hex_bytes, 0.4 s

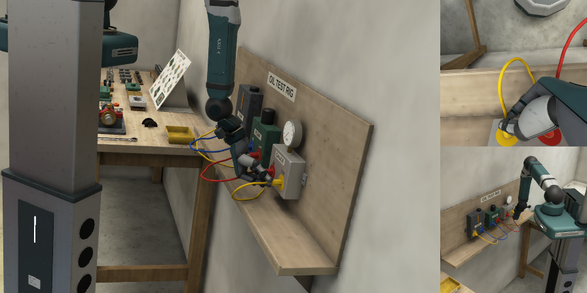R 195 497 1224, 84 25 -48, -11 95 31, 0, tips 20 38 124, 16 56 126, 7 45 63. Base. Camera 584, 4 32 95, 99 -13 0

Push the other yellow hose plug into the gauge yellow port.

84980D7B77FB823807FFF8027D88187FB82A816800800800800800800
